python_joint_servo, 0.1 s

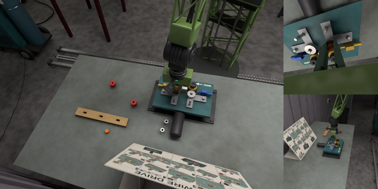R joints -13 51 110 0 19 -14, 802 167 932, 0 0 -100, 45 -89 0, 17. Torso joints 816. Base. Camera 1200 421 1648, -34 -42 -84, -67 73 -10
arm.servo_j([-0.221, 0.892, 1.916, 0.007, 0.335, -0.250])
arm.gripper.move(0.017)
torso.move(0.816)
base.move(0.000, 0.000, 0.000)

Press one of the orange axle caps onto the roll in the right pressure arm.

arm.servo_j([-0.221, 0.902, 1.913, 0.006, 0.328, -0.249])
arm.gripper.move(0.007)
